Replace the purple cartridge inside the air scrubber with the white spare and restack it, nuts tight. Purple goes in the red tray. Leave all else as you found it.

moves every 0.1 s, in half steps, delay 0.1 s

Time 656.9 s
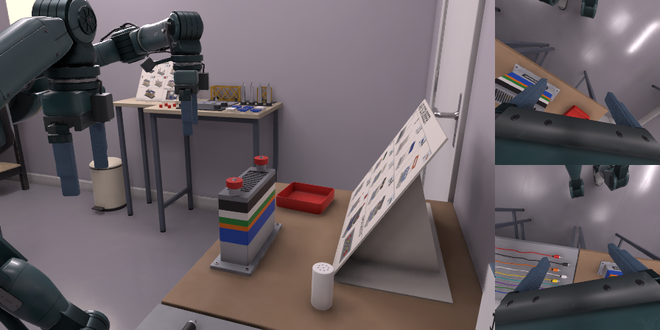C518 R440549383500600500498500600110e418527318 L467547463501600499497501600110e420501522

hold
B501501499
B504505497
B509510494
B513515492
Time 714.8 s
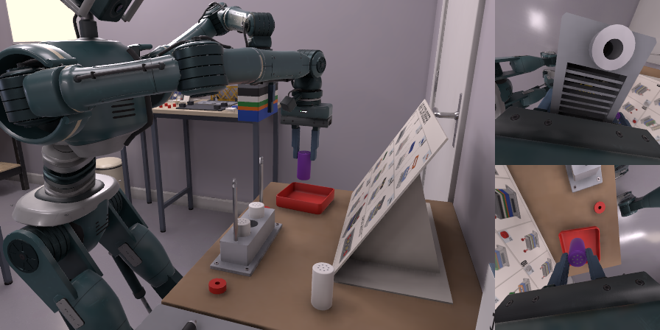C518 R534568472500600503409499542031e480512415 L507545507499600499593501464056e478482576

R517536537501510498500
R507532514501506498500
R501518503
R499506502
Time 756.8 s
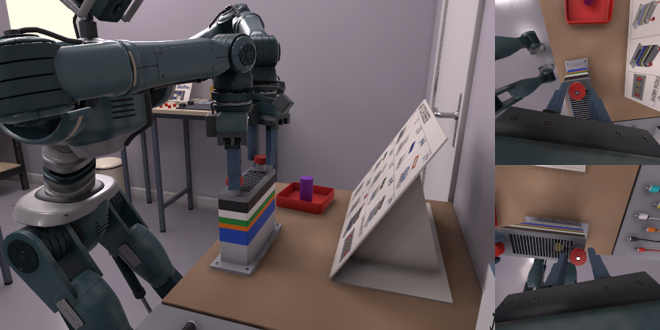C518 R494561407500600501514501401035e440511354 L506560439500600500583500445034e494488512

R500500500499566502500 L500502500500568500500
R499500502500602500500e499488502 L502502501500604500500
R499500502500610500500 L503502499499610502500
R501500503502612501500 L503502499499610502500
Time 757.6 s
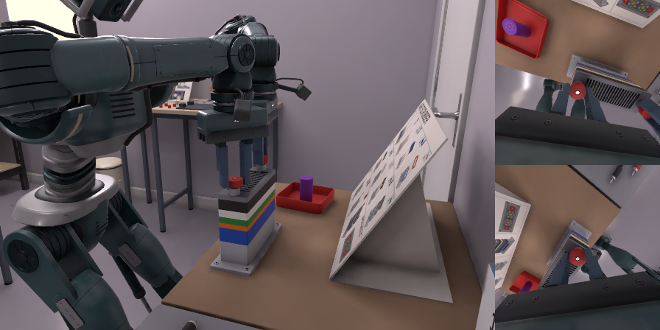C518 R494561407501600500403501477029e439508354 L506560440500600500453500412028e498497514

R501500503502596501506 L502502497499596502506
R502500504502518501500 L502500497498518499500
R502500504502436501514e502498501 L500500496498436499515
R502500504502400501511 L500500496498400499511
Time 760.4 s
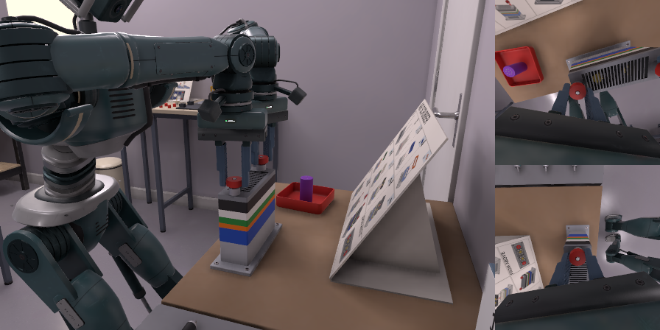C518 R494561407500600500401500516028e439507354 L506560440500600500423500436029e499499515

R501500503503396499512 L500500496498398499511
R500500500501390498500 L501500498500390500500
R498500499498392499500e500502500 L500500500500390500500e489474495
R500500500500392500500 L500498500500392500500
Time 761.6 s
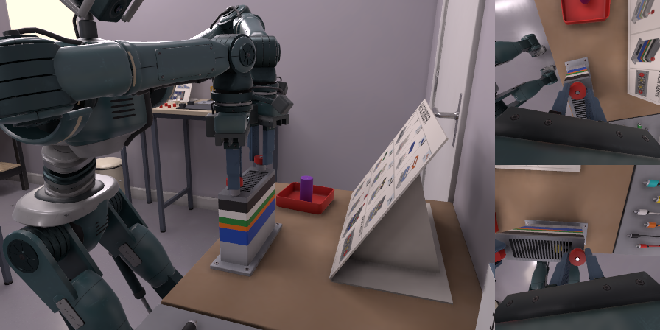C518 R494561407501600500481500402028e440511354 L506560440500600500561500421028e495490512

R499500502502610501500 L503500499500610500500
R501500503502610501500 L503500499500610500500
R500500504502610501500 L501500498499610502500
R500500504502610501500e501488503 L502500497499610502500
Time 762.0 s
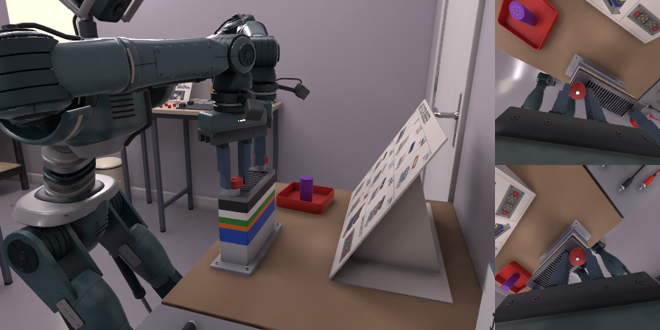C518 R494561407501600500414501449028e439509354 L506560440500600500482500402028e497495514

R500500504502610501500 L502500497497610501500
R500500504502594501507 L502500497497594501506
R501500506502516501500 L502500497498518499500
R502500504502434501514 L500500496498436499515e494484498
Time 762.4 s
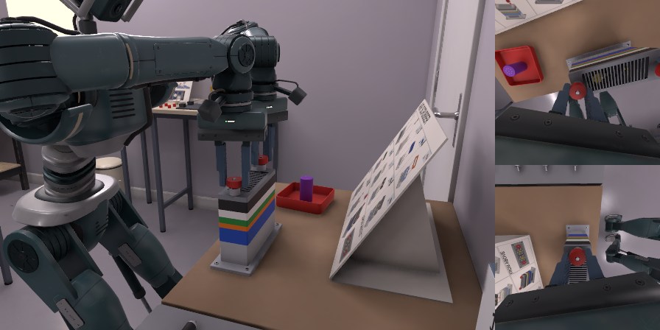C518 R494561407500600500400500510028e439508354 L506560440500600501427500432028e499499514

R502500504502398501512 L500500496498398499511
R500500500500392500500e502502501 L501500498500390500500
R498500499501392498500 L502500501500392500500
R500500500501392498500 L500498500500392500500
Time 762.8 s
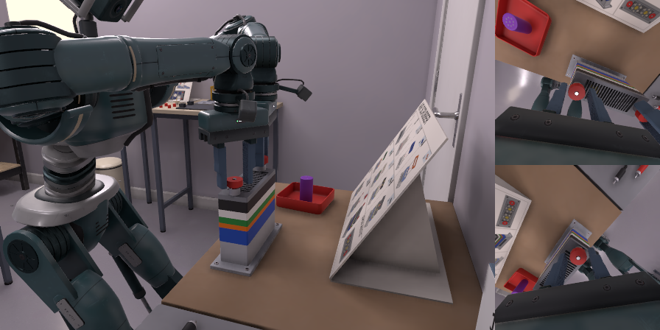C518 R494561407500600500418500443040e440509354 L506560439500600500488500401039e498496514

R500502500498392499500 L500500500501392498500
R500500500498392499500 L500500500501392498500
R500500500500392500500e500502500 L499500502500392500500e485472493
R500500500500406500480 L500500500500406500481
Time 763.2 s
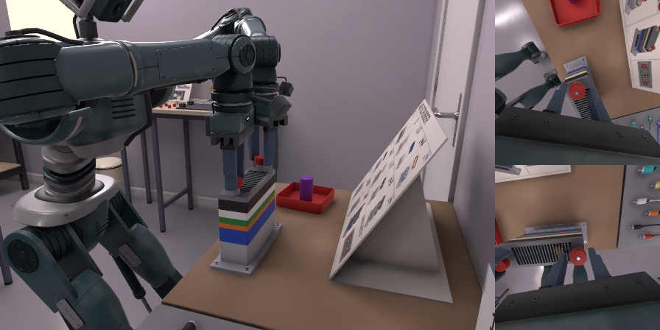C518 R494561407500600500487500401040e440511354 L506560440500600500566500424039e496492513

R500500500500484500500 L500500500500484500500
R500500500500566500500 L500500500500568500500
R499500502502602501500 L500500500500602500500
R499500502502610501500e497490501 L501500498499608502500
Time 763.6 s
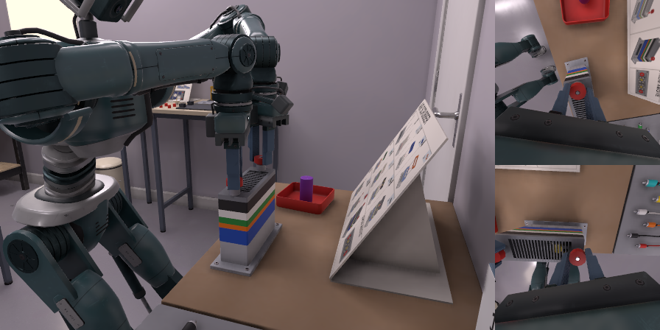C518 R494561407500600500471500404029e440511354 L506560440500600500552500414027e496491513

R499500502502610501500 L501500498499610502500
R500500504502610501500 L501500498498610499492
R500500504502610501500 L501500498498610499500
R500500504502610501500e499490502 L502500497497608501500
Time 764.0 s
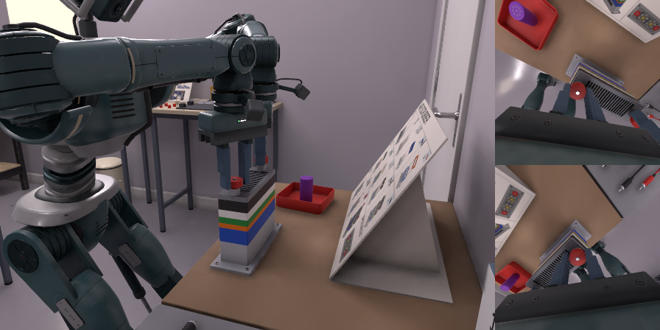C518 R494561407500600500414500449029e439509354 L506560440500600500481500402027e497495514

R500500504502610501500 L502500497499608502500
R501500506502594501506 L502500497499594502508
R501500506502518501500 L500500496497518501500
R501500506501436498515 L500500496497434501514
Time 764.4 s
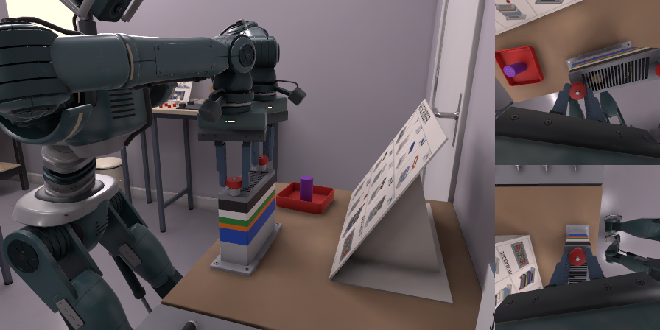C518 R494561407500600500400500510029e439508354 L506560440500600500426500432027e499499514

R501500506501398498511e502502501 L500500496498398499512
R500500500500392500500 L500500500500392500500e490476496
R501500498500392500500 L500498500500390500500
R501500498500392500500 L500500500500390500500
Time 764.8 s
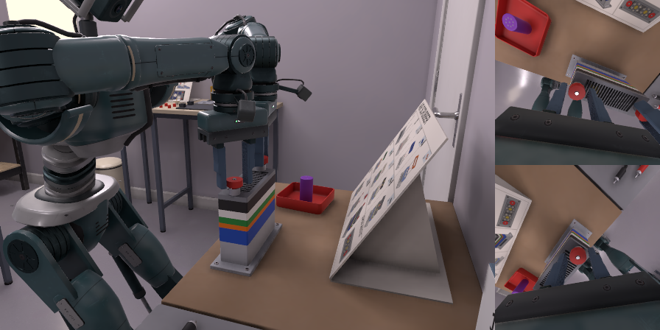C518 R494561407501600500424501435040e439509354 L506560440500600500499500400039e497495514

R500500500500392500500 L500500500500392500500
R500500500500392500500 L500500500501392498500
R500500500500392500500e502502501 L500500500501392498500
R498500499500406500480 L500500500500408500481
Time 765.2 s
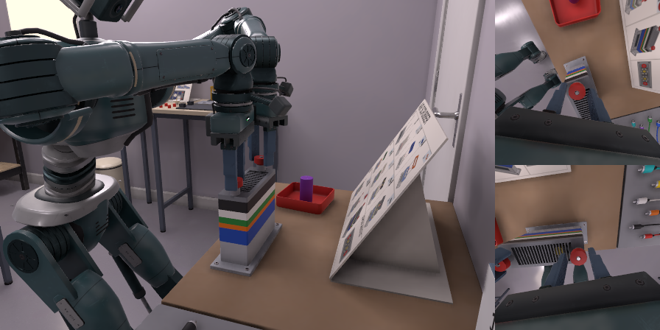C518 R494561407500600500497500400040e440511354 L506560439500600500573500432039e495490512

R500500500500482500500 L500500500500484500500
R500502500500566500500 L500500500500566500500
R499500502500602500500 L502500501499602502500
R499500502500610500500e497488501 L502500501499610502500
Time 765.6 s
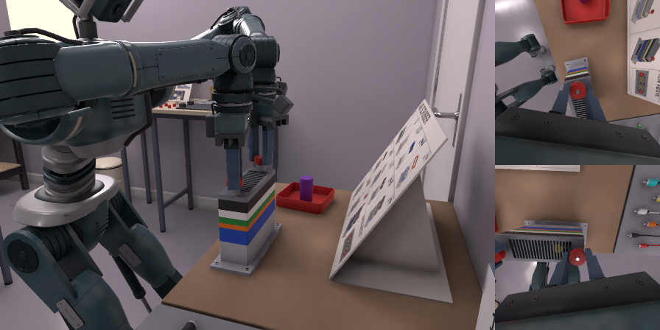C518 R494561407500600500481500402029e440511354 L506560439500600500561500421028e495491513

R499500502500610500500 L503500499500610500500
R501500503500610500500 L503500499500610500492
R500500504502610501500 L504500498500610500500
R500500504502610501500 L504500498500610500500
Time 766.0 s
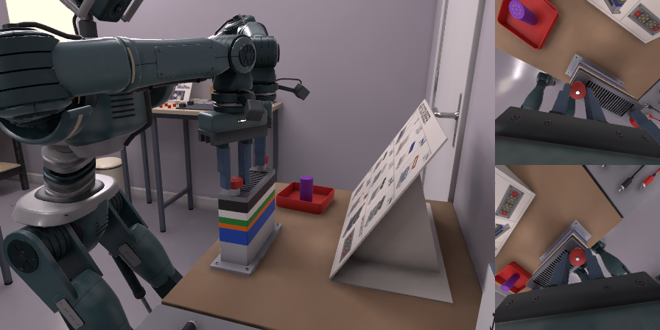C518 R494561407500600500409500458028e439509354 L506560440500600500472500404028e498497514

R500500504502608501500e499488502 L502500497497610501500e506514502
R500500504502594501506 L502500497497596501507
R501500506502516501500 L500500496498518499500
R502500504502434501515 L500500496498436499514
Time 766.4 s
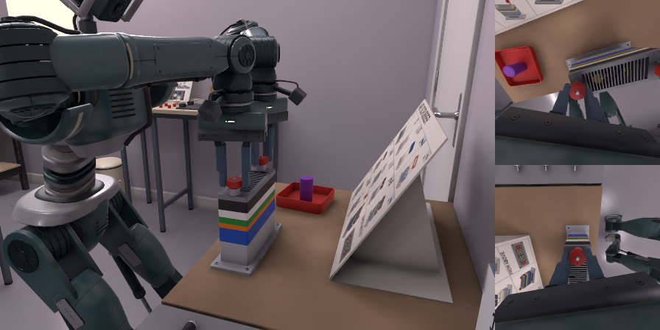C518 R494561407500600500401500515029e439507354 L506560440500600500423500436027e499499515

R502500504501398498511 L500500496498398499513
R500500500501392498500 L500500500500392500500
R498500499500392500500e500502500 L500500500500392500500
R500500500500392500500 L502500501500392500500
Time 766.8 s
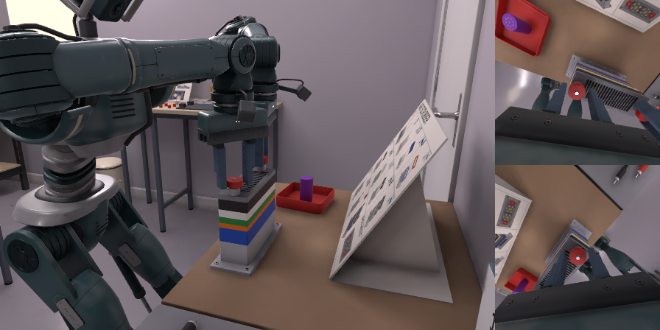C518 R494561407500600500424500435040e439509354 L506560439500600500498500400040e498496514

R500500500500392500500 L502500501500392500500
R500500500500392500500 L500500500500392500500e485472493
R500500500501392498500 L500500500501392498500
R500500500501398498500 L500498500500398500500
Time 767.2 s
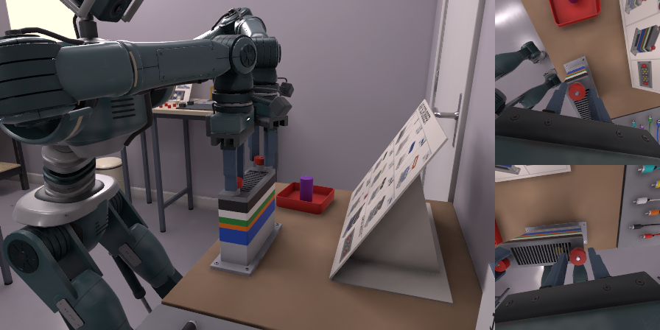C518 R494561407500600501487501401040e440511354 L506560440500600499565499424040e496492513

R500500500498438499500e500498500 L500498500500438500500
R500500500498480499500 L500500500500480500500
R500500500500496500500
hold
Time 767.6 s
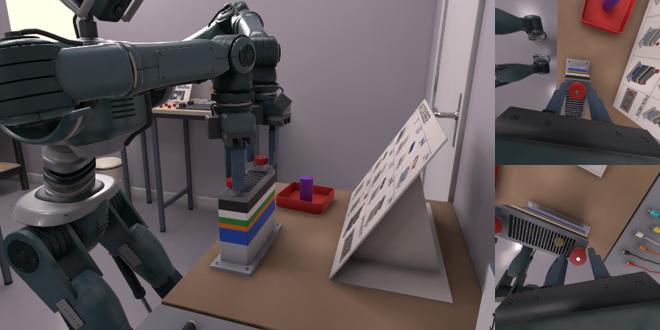C518 R494561407501600500525500403040e440511354 L506560440500600499589499455040e494488512

hold
R500500500500548500480 L500500500500546500480
R500500500500594500500 L500500500500592500500
R500500500500608500500 L500500500502608501500
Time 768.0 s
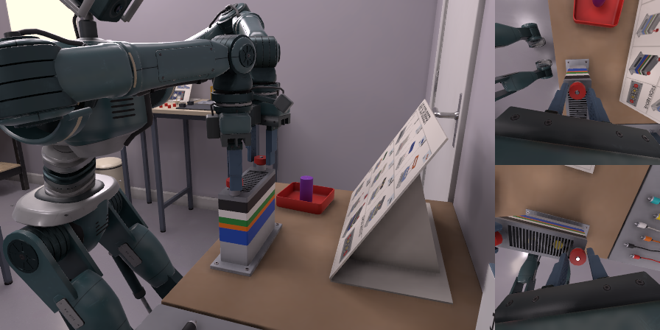C518 R494561407501600500500500400031e440511354 L506560439500600499575499434031e494489512

R501500503502608501500e499490502 L502500501500608500500
R501500503502608501500 L503500499500608500500
R501500503500608500500 L503500499500608500493
R501500503500608500500 L504500498499608502500
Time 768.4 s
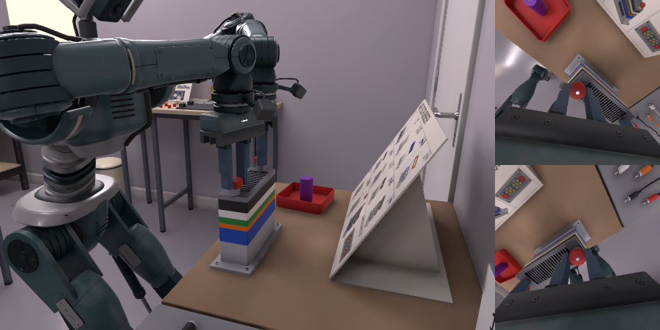C518 R494561407500600500426500433028e439510354 L506560440500600500502500400027e497494513

R501500503502608501500e499488502 L504500498499608502500
R501500503502608501500 L502500497499608502500
R501500503502594501507 L502500497497594501508
R502500504502516501500 L503500495497516501500
